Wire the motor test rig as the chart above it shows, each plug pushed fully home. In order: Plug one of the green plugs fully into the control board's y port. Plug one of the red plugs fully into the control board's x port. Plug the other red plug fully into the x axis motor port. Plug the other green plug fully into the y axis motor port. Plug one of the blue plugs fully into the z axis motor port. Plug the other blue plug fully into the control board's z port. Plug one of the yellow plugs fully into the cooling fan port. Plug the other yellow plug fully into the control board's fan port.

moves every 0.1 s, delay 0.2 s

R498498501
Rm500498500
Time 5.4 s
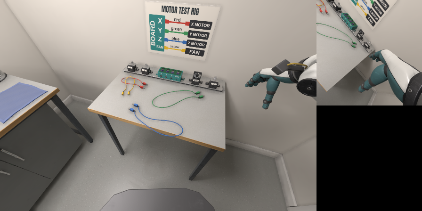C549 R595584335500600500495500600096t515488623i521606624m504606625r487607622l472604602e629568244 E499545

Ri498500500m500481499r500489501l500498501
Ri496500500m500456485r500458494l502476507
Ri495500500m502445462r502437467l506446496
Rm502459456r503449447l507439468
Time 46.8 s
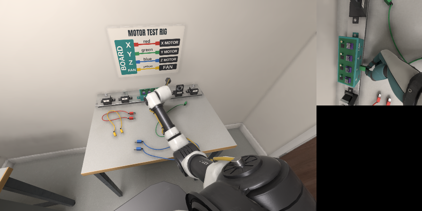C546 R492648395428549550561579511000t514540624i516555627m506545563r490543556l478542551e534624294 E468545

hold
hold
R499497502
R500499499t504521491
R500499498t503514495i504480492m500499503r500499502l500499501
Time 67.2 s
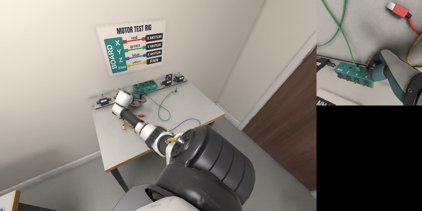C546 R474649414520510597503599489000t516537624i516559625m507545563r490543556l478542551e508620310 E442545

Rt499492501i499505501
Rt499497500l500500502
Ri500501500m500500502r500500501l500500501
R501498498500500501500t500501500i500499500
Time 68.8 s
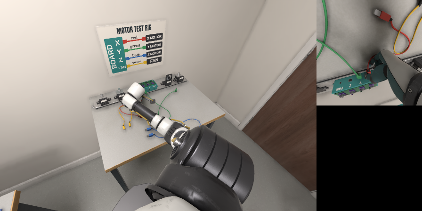C546 R476649410516537592457586473009t515530624i515564625m506543574r490540566l479539559e528618316 E442545

R500498499
hold
hold
hold
R500498498
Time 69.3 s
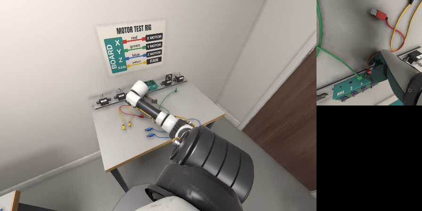C546 R476649410513543589446579470009t515530624i515564625m506543574r490540566l479539559e532616317 E442545

R499497497t500505500i500497501
hold
Rt500505500i500496500
Rt500505500i501493500
Rt500504500i501494500
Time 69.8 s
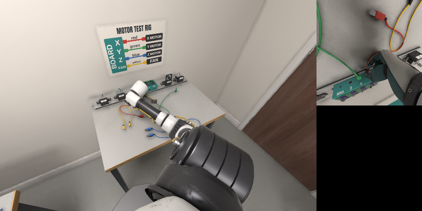C546 R476649410513543589446579470004t515534624i515561626m506543574r490540566l479539559e532616317 E442545

Rt500504500i501494500
Rt500501500i501493499
Rt500500499i501492499
Rt500500499i501492498
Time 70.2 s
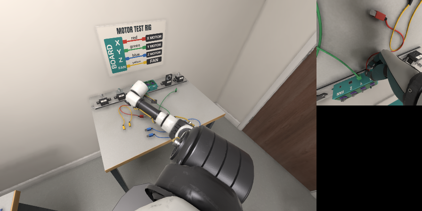C546 R476649410513543589446579470000t515537625i516556626m506543574r490540566l479539559e532616317 E442545

Rt500503499i501494498
Rt501513497i502491497m500500499r500500499l500500499
Rt502522493i503483493m500500497r500500497l501500497
Rt503529489i504476488
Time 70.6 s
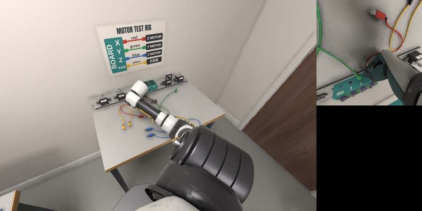C546 R476649410513543589446579470000t515533625i517551625m506543574r490540566l479539559e532616317 E442545

R499498501m500500497r500500497
R498498502i504476488m500500497r500500497l501500498
R497498503m500500497l501500498
R496498504m500500497r500500497l500500498
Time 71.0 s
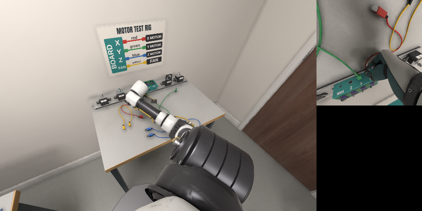C546 R476649410513543589446579470000t515536625i517551626m506543571r490540562l479539556e532616318 E442545

R495497506m500500497r500501497l500500498
R495497506m500500497l500500498
R496497506m501500497r500501498l500501498
Rm501500497r500501498
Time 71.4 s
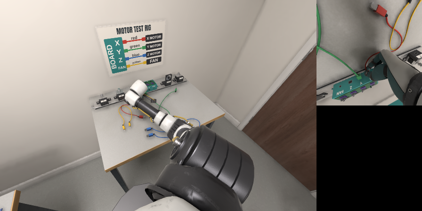C546 R475649411514543589446579470000t515536625i517551626m506543567r490540559l479539554e530616318 E442545

Rm500501498l500501499
Rr500501499l500501499
hold
R495498506
R493499506m500501499r499501499l500501499
R492500506
hold
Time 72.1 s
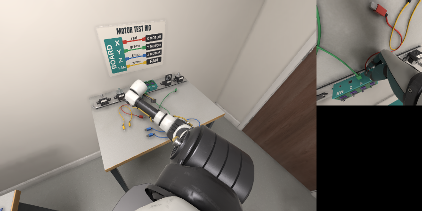C546 R475649412514543589446579470000t515536625i517551626m506544564r490542557l478541551e529616319 E442545

hold
hold
R497498504r500501500
hold
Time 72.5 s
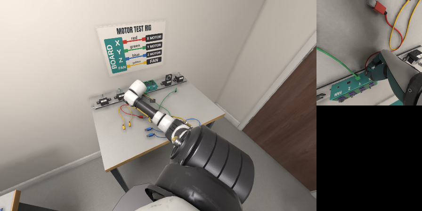C546 R474649412514543589446579470000t516536625i517551626m506545563r490543556l478542551e528616318 E442545

R496498505
R496497507
hold
hold
R499498502
